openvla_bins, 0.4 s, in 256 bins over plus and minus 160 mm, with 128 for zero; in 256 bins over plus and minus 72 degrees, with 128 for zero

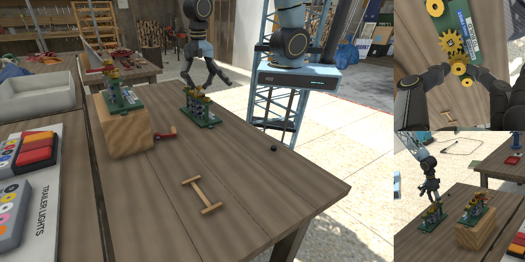R 10 -196 848, 2 85 52, 100 -7 6, 28, tips 0 -29 175, 30 122 159, 0 23 178, -30 122 160. Base. Camera 436, -2 -85 -52

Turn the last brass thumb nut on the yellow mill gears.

128 128 128 129 166 151 14 128 139 125 128 121 134 128 115 122 128 121 134 128 128 128
